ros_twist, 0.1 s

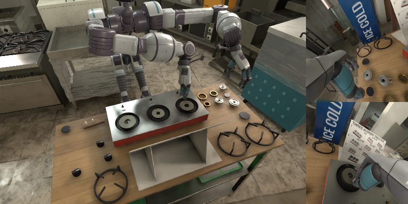R 682 170 126, 11 -3 -99, 86 -50 11, 0, tips 22 47 153, 24 71 155, 9 55 79. L 688 496 158, 0 0 -100, -97 -25 0, 73, tips 22 -11 153, 34 -104 154, 9 -105 154. Base. Camera 1336 -237 817, -68 22 -70, 33 94 -2

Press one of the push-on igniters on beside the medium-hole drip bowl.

right_twist: {linear: {x: 0.001, y: -0.002, z: -0.031}, angular: {x: -0.02, y: -0.01, z: 0.00}}
right_gripper: {position: 0.000}
right_thumb: {thumb_x: 0.000, thumb_y: 0.000, thumb_z: 0.000}
right_index: {index_x: 0.000, index_y: 0.000, index_z: 0.000}
right_middle: {middle_x: 0.000, middle_y: 0.000, middle_z: 0.000}
left_twist: {linear: {x: 0.000, y: 0.000, z: 0.000}, angular: {x: 0.00, y: 0.00, z: 0.00}}
left_gripper: {position: 0.073}
left_thumb: {thumb_x: 0.000, thumb_y: 0.000, thumb_z: 0.000}
left_index: {index_x: 0.000, index_y: 0.000, index_z: 0.000}
left_middle: {middle_x: 0.000, middle_y: 0.000, middle_z: 0.000}
cmd_vel: {linear: {x: 0.000, y: 0.000}, angular: {z: 0.00}}
